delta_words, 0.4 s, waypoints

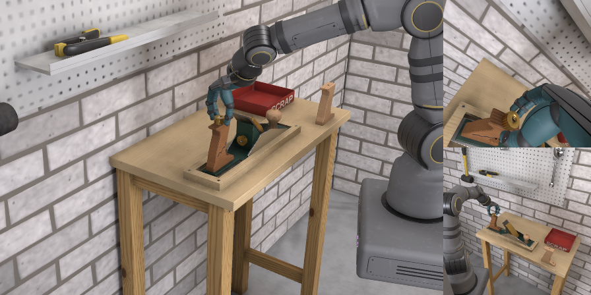R 13 528 1231, 1 100 -1, -59 2 81, 31, tips 13 18 104, 20 61 106, 5 61 105. Base. Camera 669, 1 44 90, 100 -3 0

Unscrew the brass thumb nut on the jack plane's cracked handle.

R left 1 away 1 tipaway 1 cw 63 open 1t500500500i501501500m500500500
